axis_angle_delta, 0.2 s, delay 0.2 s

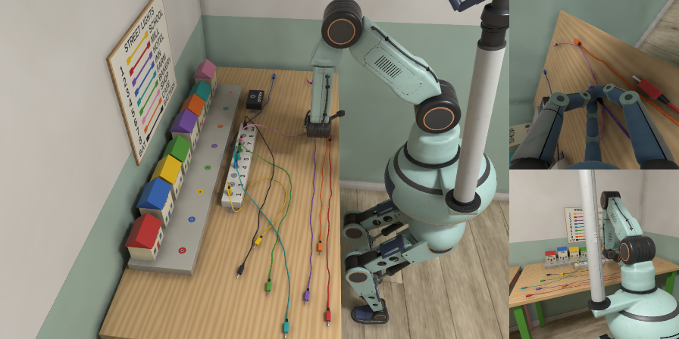R 292 -220 797, 1 -82 -58, 0 58 -82, 1, tips 0 -4 143, 10 3 146, -12 3 145. Base. Camera 329 1078 1790, 11 -71 -69, -99 -13 -2

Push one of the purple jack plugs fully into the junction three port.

position: 0.0 0.0 2.4; rotation: -0.65 0.40 -0.65 0.1; gripper: 0.2; thumb: 0.0 0.9 -0.5; index: -2.0 -0.9 -1.3; middle: 2.1 -0.8 -1.3
base: 0.0 0.0 0.0
